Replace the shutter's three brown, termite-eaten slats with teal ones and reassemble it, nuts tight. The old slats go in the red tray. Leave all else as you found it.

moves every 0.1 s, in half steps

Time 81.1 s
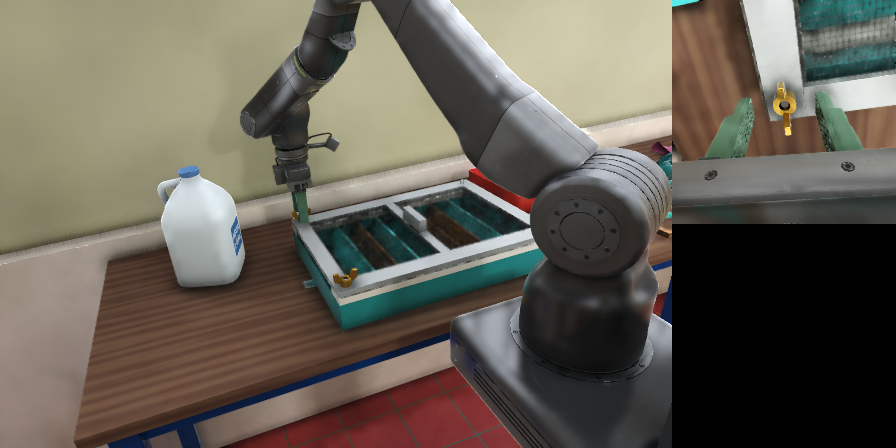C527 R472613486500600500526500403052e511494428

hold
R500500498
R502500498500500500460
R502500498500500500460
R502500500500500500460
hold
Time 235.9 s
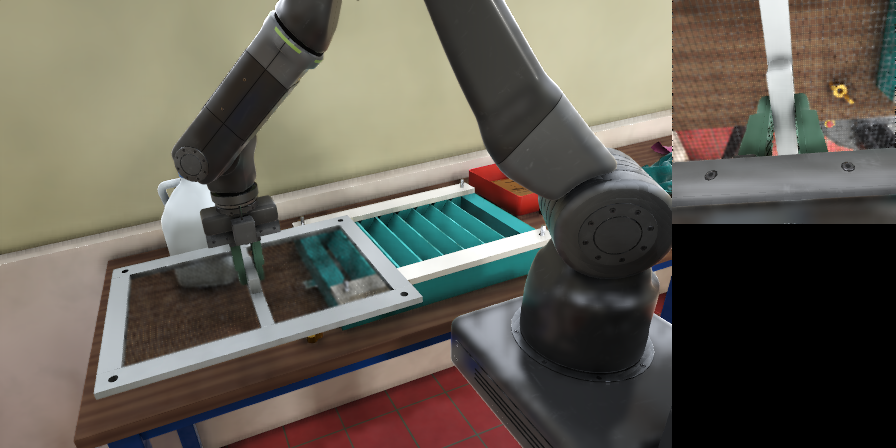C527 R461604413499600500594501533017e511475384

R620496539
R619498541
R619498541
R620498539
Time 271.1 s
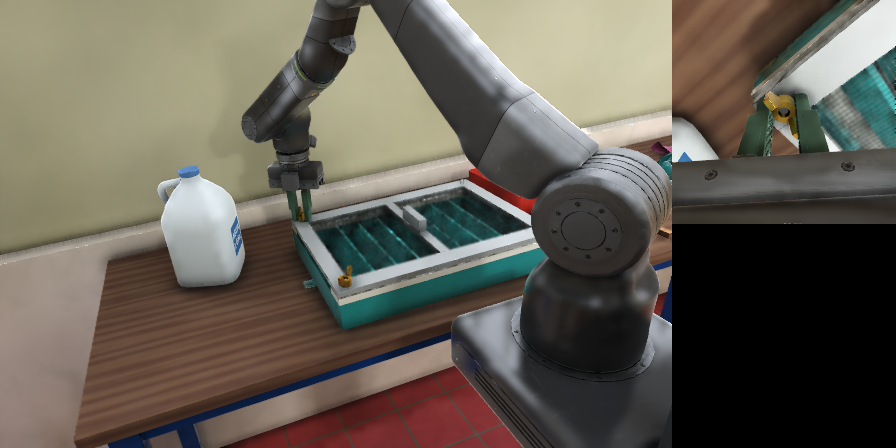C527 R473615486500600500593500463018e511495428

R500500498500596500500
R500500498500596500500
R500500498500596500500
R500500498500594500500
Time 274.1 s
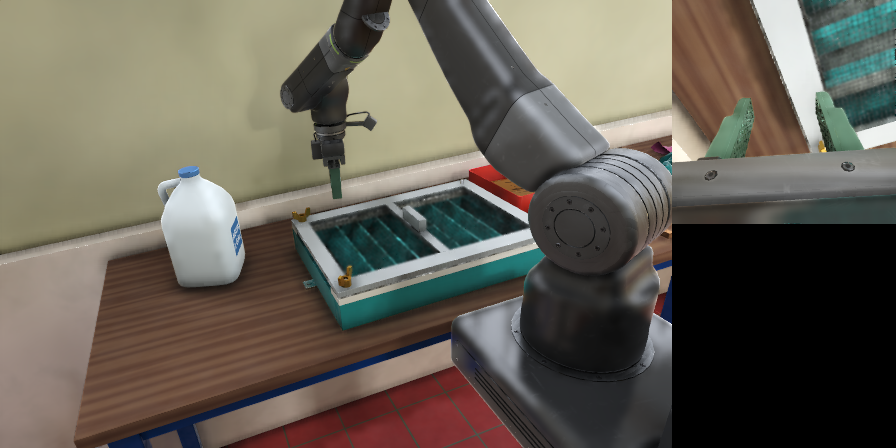C527 R496605500500600500509500400052e525489434

R606502562500472500500
R606502562502472500500
R606500564502474498500
R604498564500474498500
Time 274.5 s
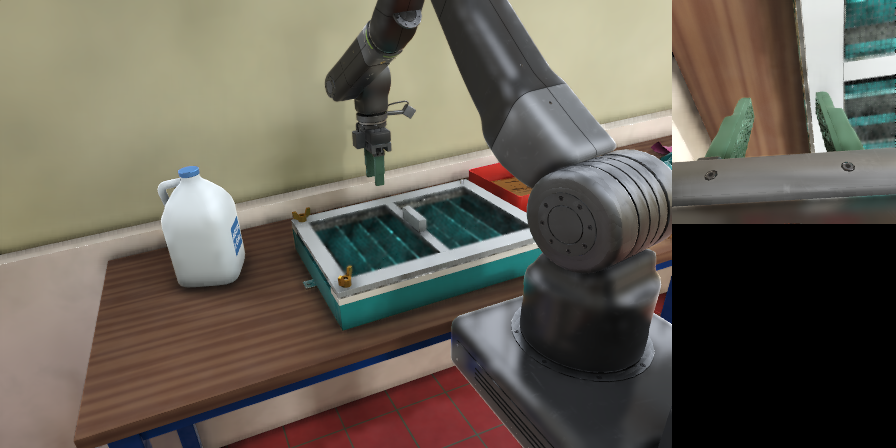C527 R519605514500600500529500404052e536491443

R604500562500472500500
R606500562500472500500
R604500562502474500500
R604500564502474500500
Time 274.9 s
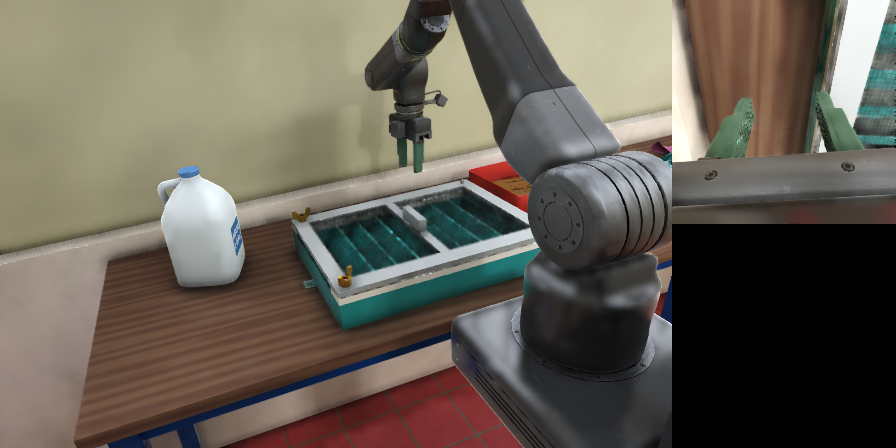C527 R542605528499600500548500412052e548495451

R602502561500472498500
R592512555500474498500
R575526543502476500500
R546554527502476500500
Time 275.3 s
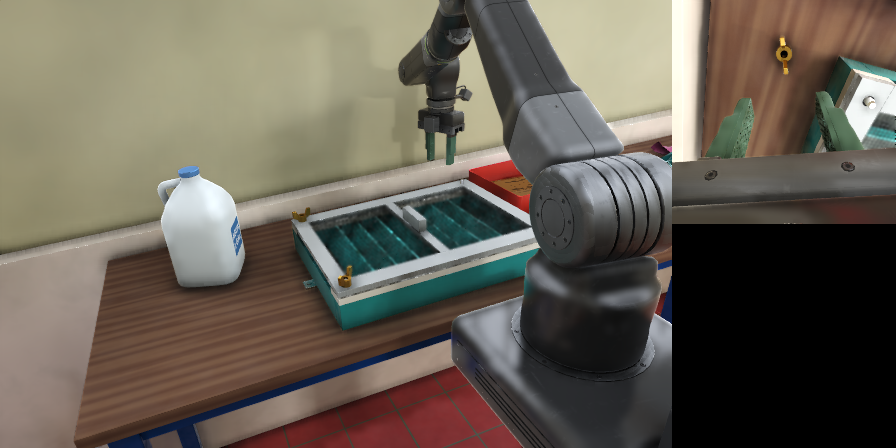C527 R562608540499600500565500424052e558504460

R519578511500476498500
R504576502500482498500
R500554498502488500500
R500526496
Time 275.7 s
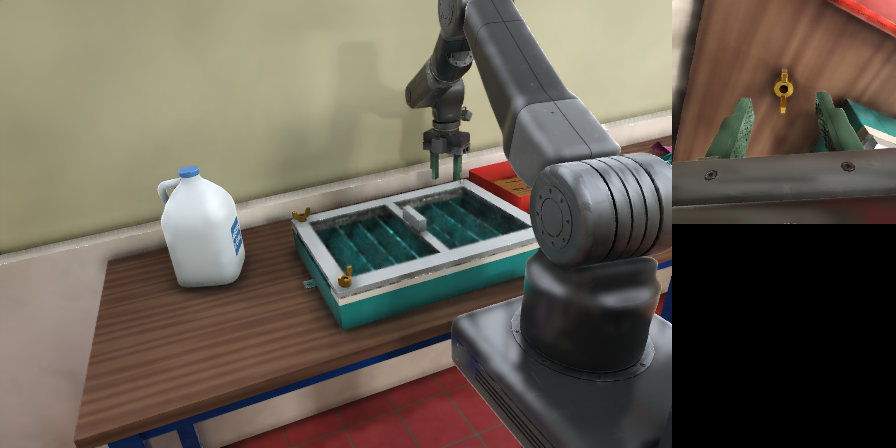C527 R564623542500600500575500434052e559512466

R500508498500498500500
hold
hold
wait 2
R498500498
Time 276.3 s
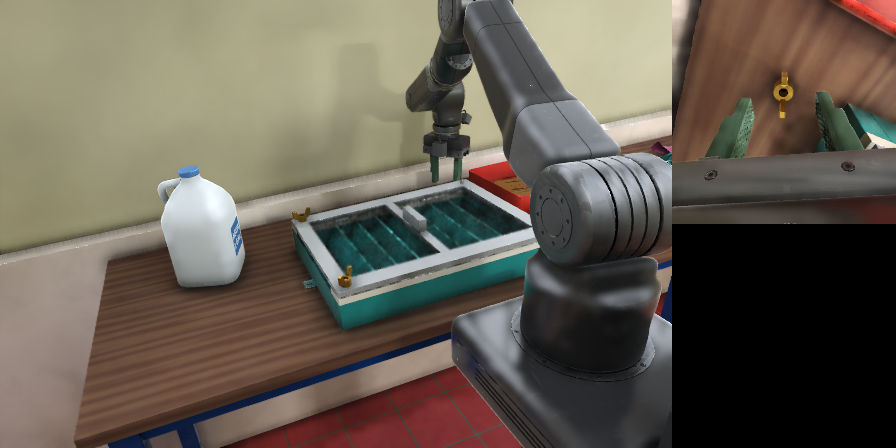C527 R564624542500600500576500434052e558513466

hold
hold
hold
R500520498500502500500
R498538496
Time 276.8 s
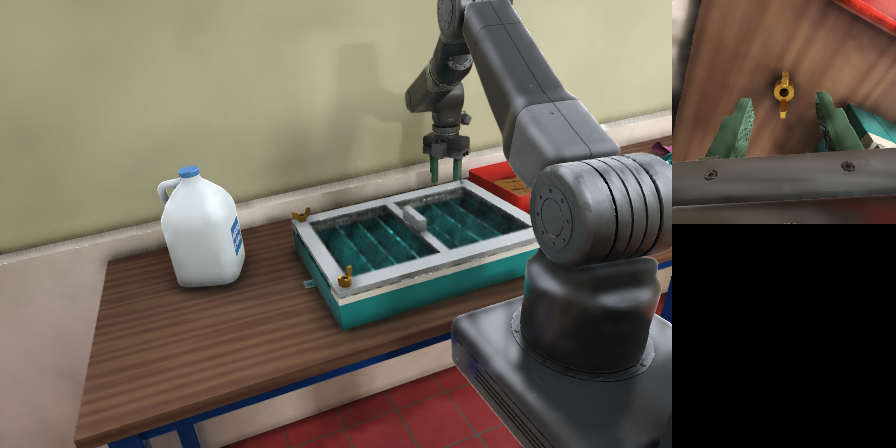C527 R564626542500600500575500434052e558514466

R498546498
R500540498
R500524498
hold
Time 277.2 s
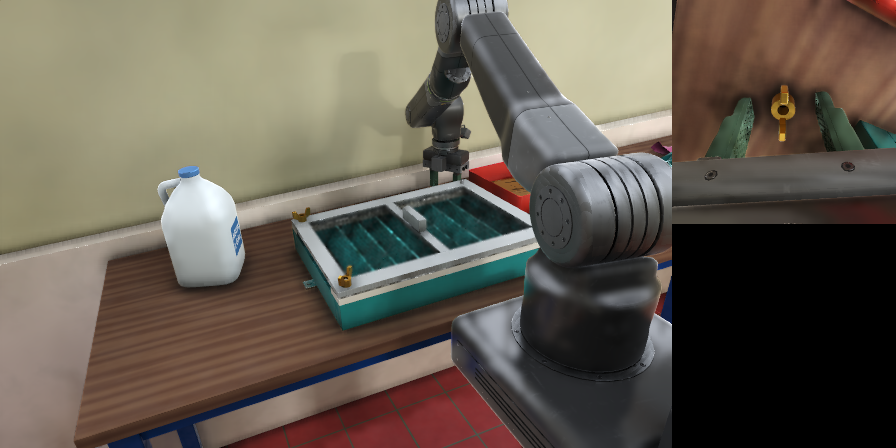C527 R564634542500600500575500434052e558519469

hold
R500500498500500500460
R500500498500500500460
R500500500500500500460
R500498500502500500460
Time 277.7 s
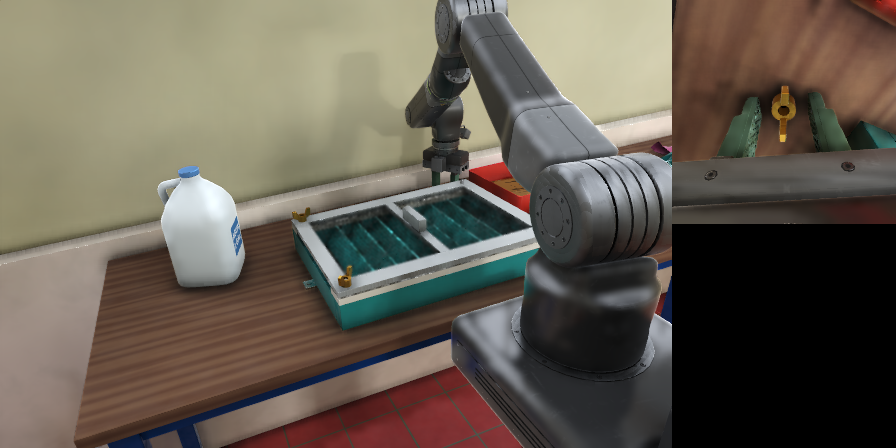C527 R564634542500600500575500434028e558519469

R500498498502500500471
hold
R500500498
hold
hold
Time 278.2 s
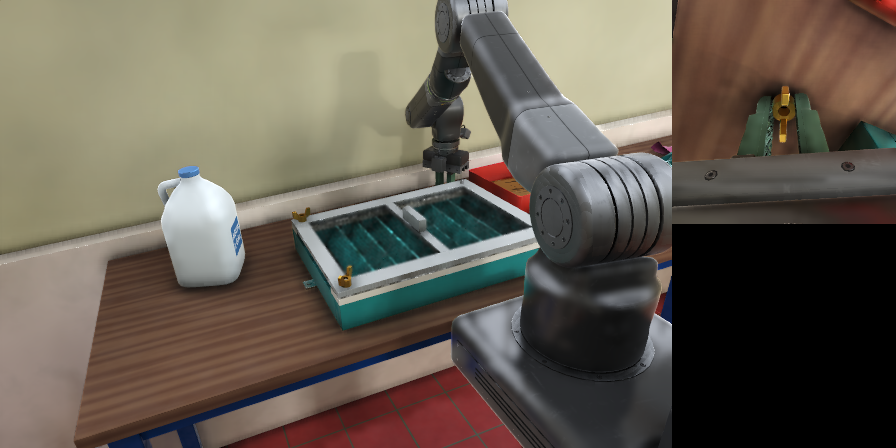C527 R564634542500600500575500434018e558519469

hold
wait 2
R500478498500482500500
R500456498500458500500
R500442498500430500500
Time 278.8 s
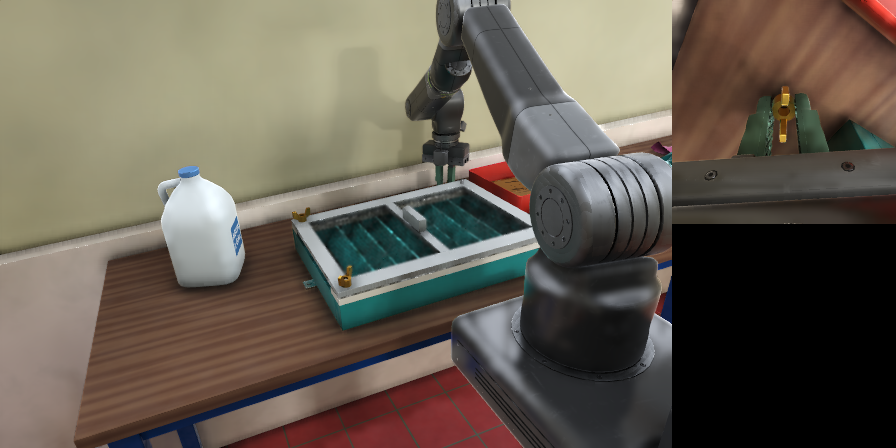C527 R564628542500600500588500452018e558516467

R500440498500410500500
R500438498500400500500
R502438498500398500500
R502444494500398500500
